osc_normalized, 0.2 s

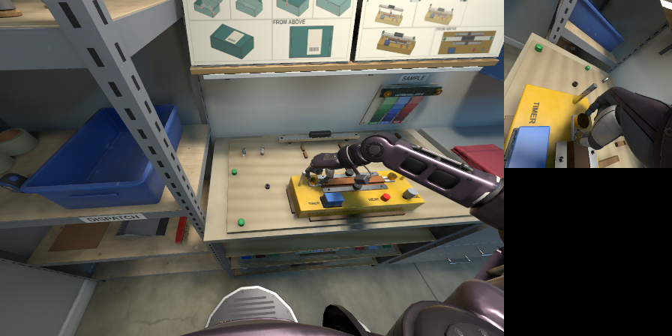R 451 -240 106, 1 0 -100, 56 83 1, 19, tips 13 18 104, 13 62 105, 5 36 62, -8 34 56, -18 32 50. Base. Camera 128 -9 547, 66 -4 -75, -7 -100 0

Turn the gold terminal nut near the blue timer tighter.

[-0.004, 0.024, -0.008, -0.010, 0.008, -0.012, 0.53, 0.000, 0.000, 0.000, 0.000, 0.000, 0.000, 0.000, 0.000, 0.000, 0.000, 0.000, 0.000, 0.000, 0.000, 0.000, 0.000, 0.000, 0.000]
